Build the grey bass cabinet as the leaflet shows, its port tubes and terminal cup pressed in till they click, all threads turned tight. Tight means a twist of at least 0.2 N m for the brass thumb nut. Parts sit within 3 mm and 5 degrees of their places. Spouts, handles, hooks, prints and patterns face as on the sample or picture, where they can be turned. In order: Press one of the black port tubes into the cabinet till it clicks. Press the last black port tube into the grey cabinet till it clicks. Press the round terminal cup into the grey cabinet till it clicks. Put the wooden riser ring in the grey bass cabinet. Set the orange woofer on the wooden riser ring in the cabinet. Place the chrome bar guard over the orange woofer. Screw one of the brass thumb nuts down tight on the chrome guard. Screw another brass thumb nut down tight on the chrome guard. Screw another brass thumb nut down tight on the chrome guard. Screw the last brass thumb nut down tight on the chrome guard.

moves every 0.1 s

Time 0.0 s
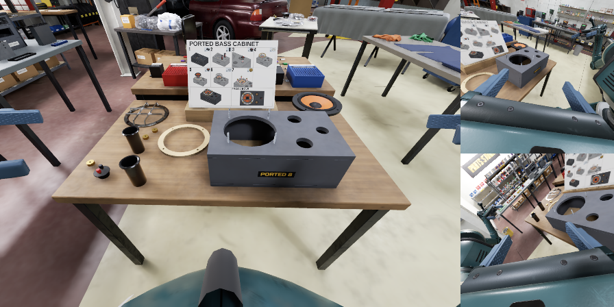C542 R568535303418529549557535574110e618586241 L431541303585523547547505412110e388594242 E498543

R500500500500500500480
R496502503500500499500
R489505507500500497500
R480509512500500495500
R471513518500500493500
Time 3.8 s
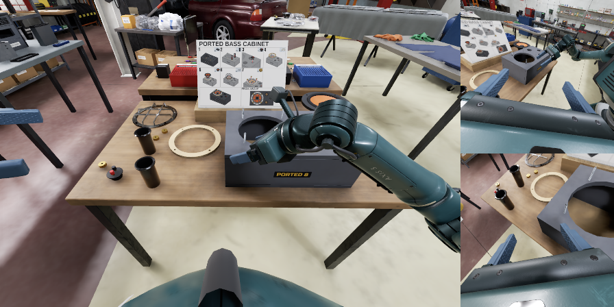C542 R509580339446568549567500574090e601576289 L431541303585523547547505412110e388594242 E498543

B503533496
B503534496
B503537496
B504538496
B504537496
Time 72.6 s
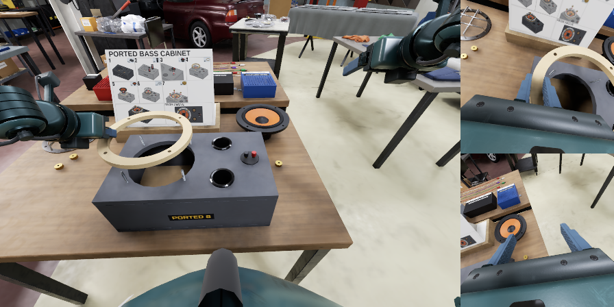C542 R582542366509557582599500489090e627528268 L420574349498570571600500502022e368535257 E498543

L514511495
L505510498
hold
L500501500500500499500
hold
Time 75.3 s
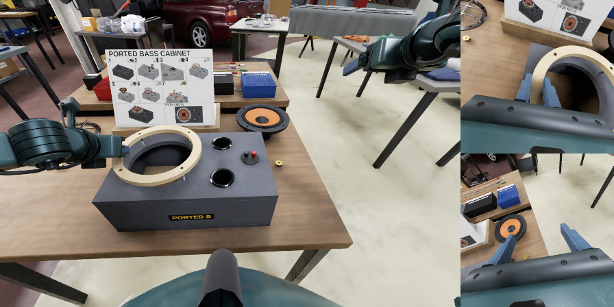C542 R582542366509557582599500489090e627528268 L426586345497570571600501503022e369538259 E498543

L500505500
L500505500
L500505500
L500505500
L500505500
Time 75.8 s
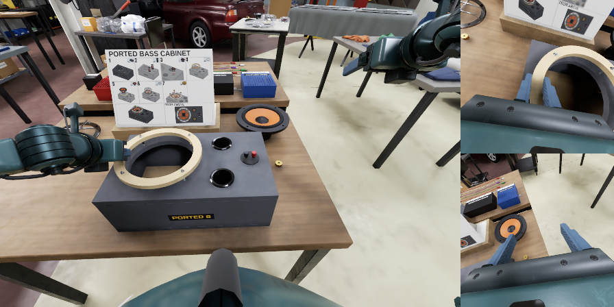C542 R582542366509557582599500489090e627528268 L426588345497570571600501503022e369539259 E498543

L500505500
L500505500
L500505500
L500505500
L499504500
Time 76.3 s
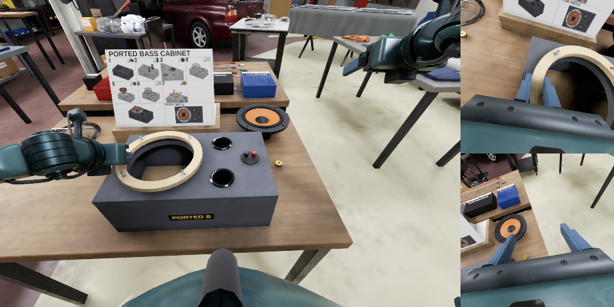C542 R582542366509557582599500489090e627528268 L426591346497570571600501503022e369540260 E498543

L499504500
L500505499
L500505500
L500503500
L500501500
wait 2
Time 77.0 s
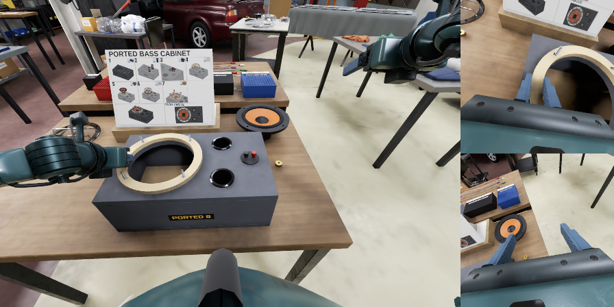C542 R582542366509557582599500489090e627528268 L426593346497570571600501503022e369541260 E498543

L500502500500500500515
hold
hold
hold
R499502498499500500466 L500497500e499495500
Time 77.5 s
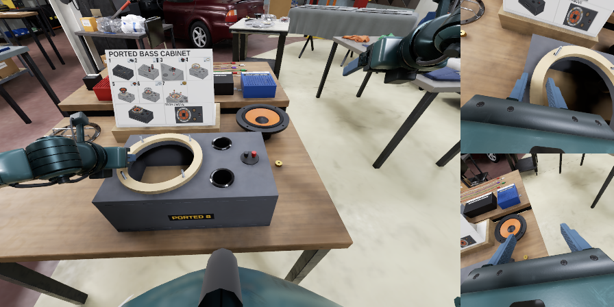C542 R582542366509557582599500489090e627528269 L426593345497570572600501503037e369541260 E498543

R498507495496500500500 L500490499
R497513490493500501500 L508483498498501500518
R495518485490499501500 L520480496495501500500
R493524480487499501500 L534485495492501500500
R492528477484500502500 L545495493489502500500
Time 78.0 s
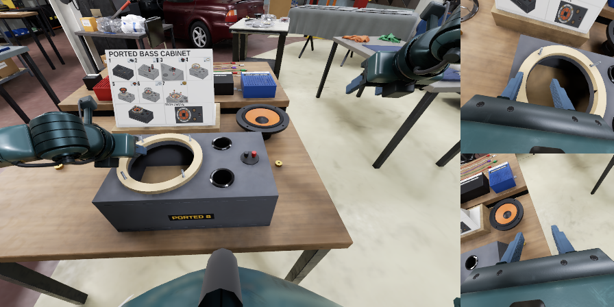C542 R580550359508569572599500489056e627528268 L434586344498575567600501502055e372537266 E498543

R492529476483500502500 L550501491488502500500e526489544
R492528476484499501500 L552502490488502500500e532489545
R493525478486499501500 L552502490487502500500e536491543
R494520483488500501500 L552502490487502500500e539493540
R496514488491500501500 L551502490488502500500e542494536
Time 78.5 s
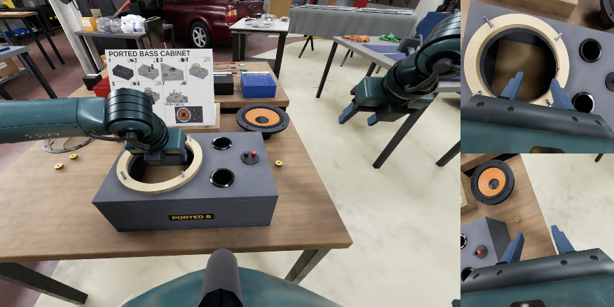C542 R576565347505587549599500490056e627529269 L465587338500589545600501498055e390532290 E498543

R497509492495500501500 L552501490488502499500
R499505496498500500500 L550501490488502499500
R500502499499500500500 L549502490488502500500
L544502492489502500500
L538501493491501500500
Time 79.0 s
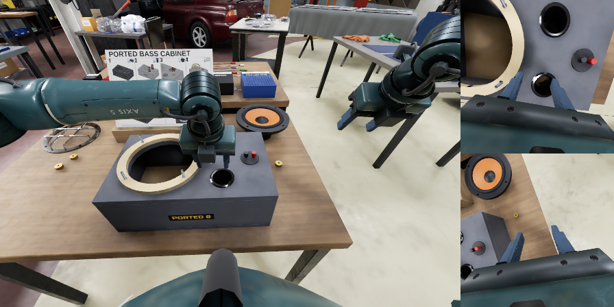C542 R575567345505589546599500490056e626529270 L491588333501597525600501495055e414532305 E498543

L527500494494501500500
R499499500 L515500497496501499500
L508500499
hold
L501500500500500500500
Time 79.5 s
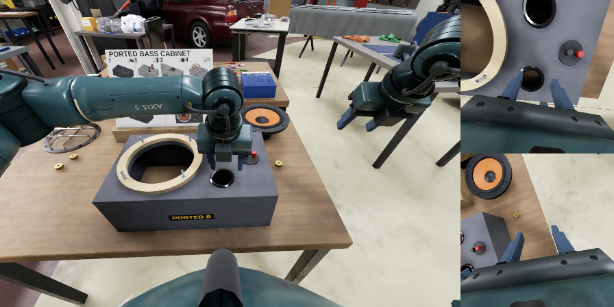C542 R575567345505589546599500490056e626529270 L497588332501598520600500494055e422532307 E498543

hold
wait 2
B499498501
B498496503
B497493505
B496491506
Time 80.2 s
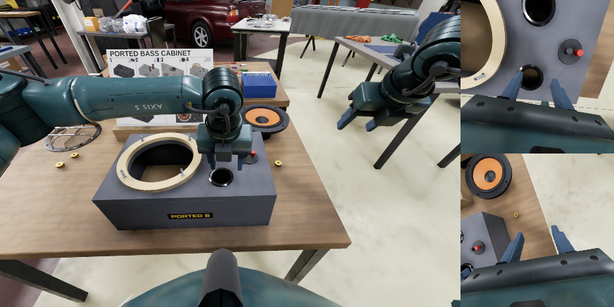C542 R575567345505589546599500490056e626529270 L497588332501598520600500494055e422532308 E498543

B495489508
B495487509
B494485511
L500500500 B493483512
B492481513
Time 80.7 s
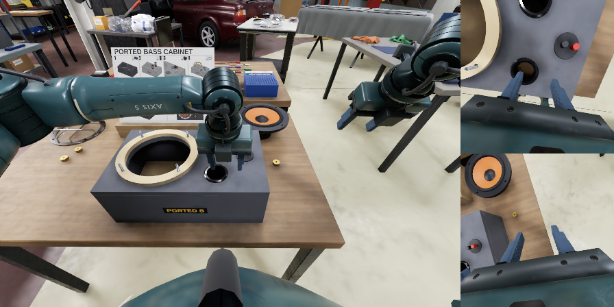C542 R575567345505589546599500490056e626529270 L497588332501598520600500494055e422532308 E498543

B491479515
B490477517
B489476517
B489473519
B488472520
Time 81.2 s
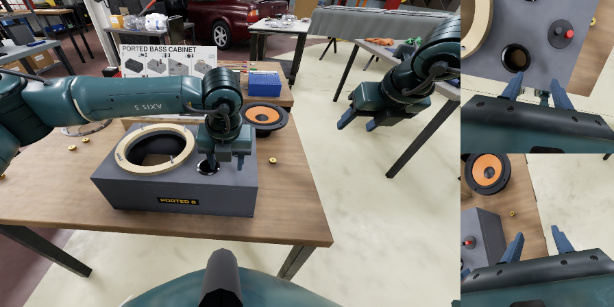C542 R575567345505588546599500490056e625529269 L497588332501598520600500494055e421532309 E498543

B487470521
B487469521
B487468523
B486466524
B486465525
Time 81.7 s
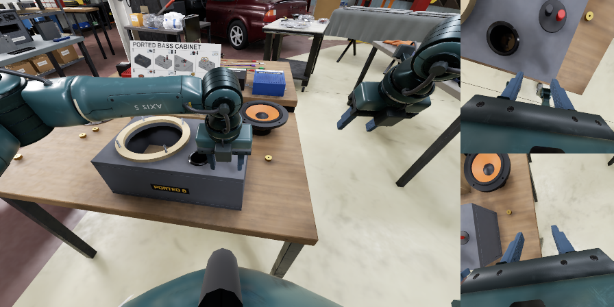C542 R575567345505589546599500490056e625529269 L497588332501598520600500494055e421532309 E498543

B485464525
B485463526
B484462527
B484462527
B484460528
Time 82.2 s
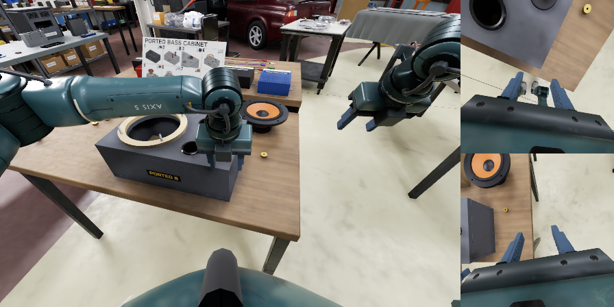C542 R575567345505589546599500490056e627529270 L497588332501598520600500494055e422532307 E498543

B484460528
B483460528
R500500500 B483460528
B484460528
B483459529
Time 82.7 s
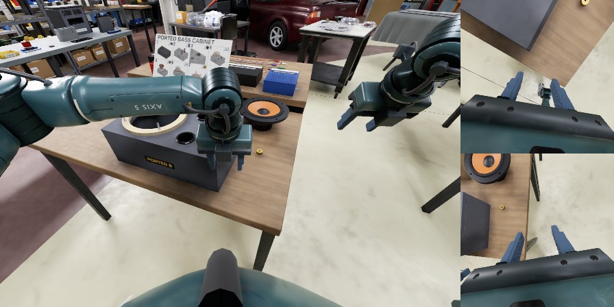C542 R575567345505588546599500490056e627529270 L497588332501598520600500494055e422532308 E498543

B483459529
B484460528
B484461528
B484460528
B484462527
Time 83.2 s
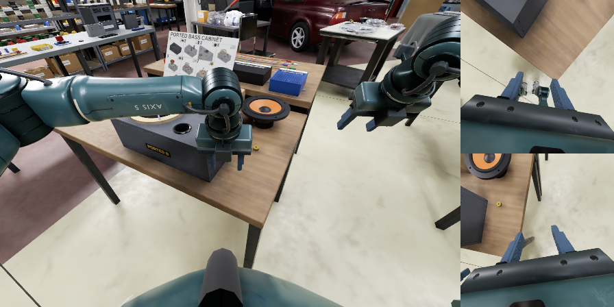C542 R575567345505589546599500490056e625529269 L497588332501598520600500494055e421532309 E498543

B484462527
B485463526
B485464525
B485465524
B486466524
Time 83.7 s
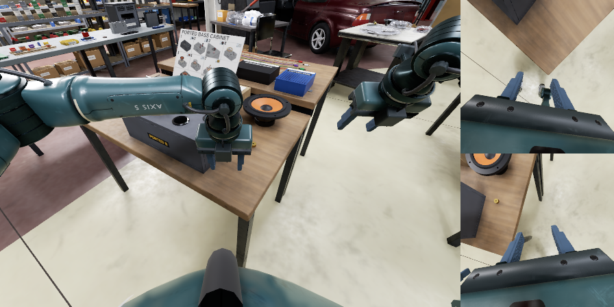C542 R575567345505589546599500490056e625529269 L497588332501598520600500494055e421532309 E498543

B487467524
B487469523
B487471520
B488472519
B489473519
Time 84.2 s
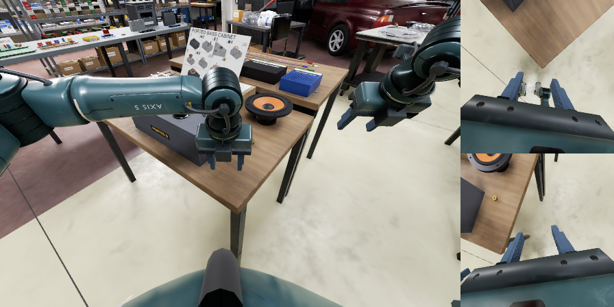C542 R575567345505588546599500490056e625529269 L497588332501598520600500494055e421532309 E498543

B490475518
B490477516
B491479515
B492481514
B493483512
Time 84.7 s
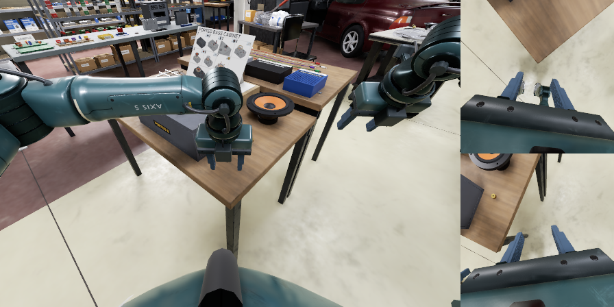C542 R575567345505589546599500490056e626529269 L497588332501598520600500494055e421532308 E498543

B493485510
B494487509
B495489508
B497491506
B498494505
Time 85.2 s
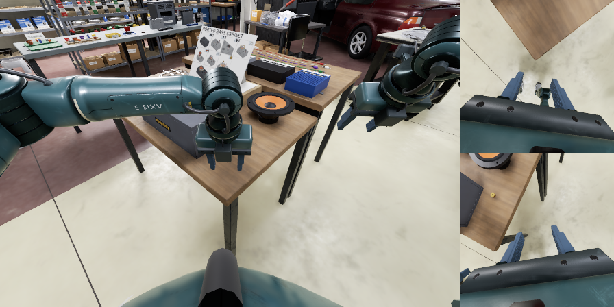C542 R575567345505588546599500490056e626529270 L497588332501598520600500494055e422532308 E498543

B498496503
hold
B500499501
B502497502
B503495504
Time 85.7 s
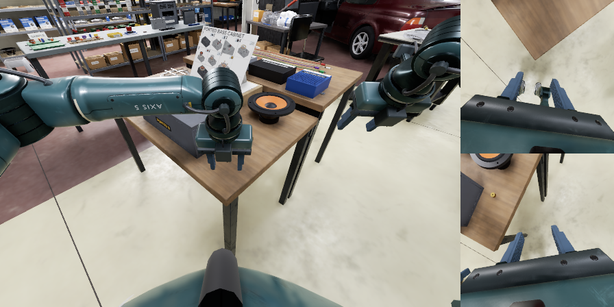C542 R575566345505588546599500490056e627529270 L497588332501598520600500494055e422532308 E498543

B504492506
B506490508
B508487510
B509485512
B511483514
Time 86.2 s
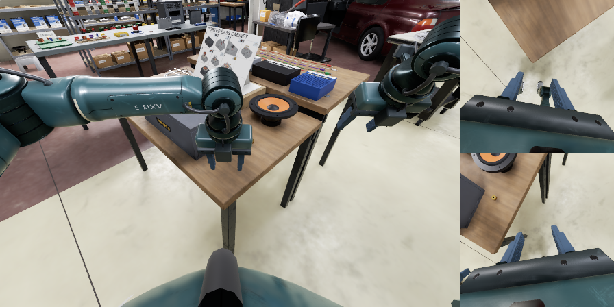C542 R575567345505589546599500490056e626529268 L497588332501598520600500494055e422532307 E498543

B512481516
B514479518
B515477520
B516475521
B517473522
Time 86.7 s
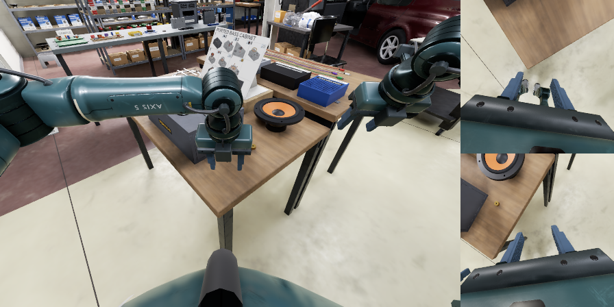C542 R575567345505589546599500490056e626529270 L497588332501598520600500494055e422532307 E498543

B519471524
B520470525
B520468526
B521467528
B523465529
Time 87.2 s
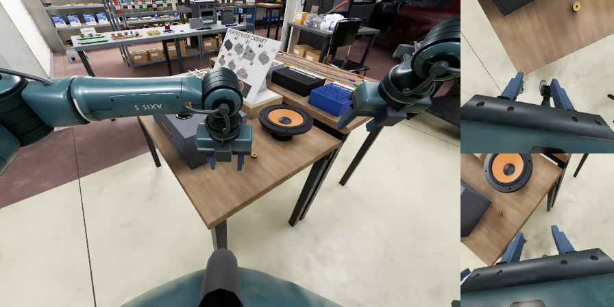C542 R575567345505588546599500490056e625529267 L497588332501598520600500494055e421532307 E498543

B524464529
B524464530
B524463531
B524463531
B525462532
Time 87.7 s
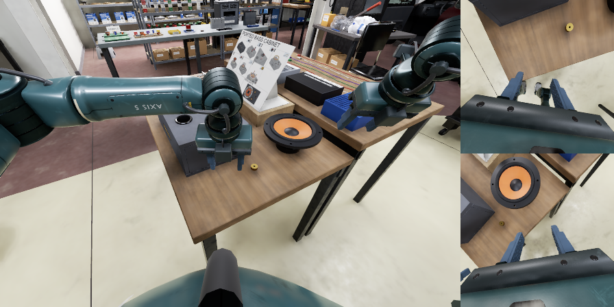C542 R575567345505589546599500490056e625529267 L497588332501598520600500494055e421532307 E498543

B525461533
B525461532
B526461532
B526461532
B525462532
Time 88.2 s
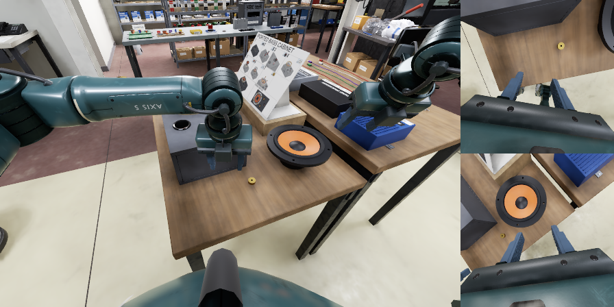C542 R575567345505589546599500490056e625529267 L497588332501598520600500494055e421532307 E498543

B525462532
B525462532
B524464531
B523464530
B522465529
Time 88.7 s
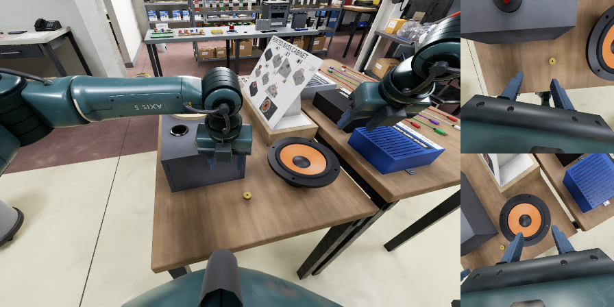C542 R575567345505589546599500490056e625529267 L497588332501598520600500494055e421532307 E498543

B522466528
B522467527
B520469526
B519470525
B518472523
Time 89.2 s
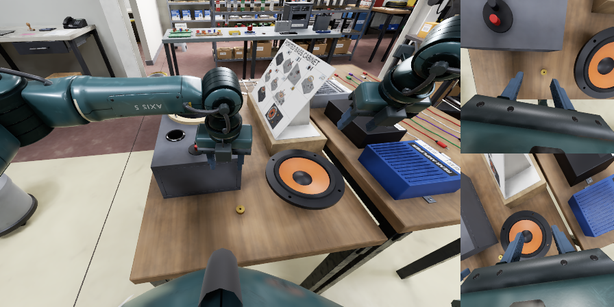C542 R575567345505589546599500490056e625529268 L497588332501598520600500494055e421532307 E498543

B517474522
B516475521
B515477519
B513479517
B512482515
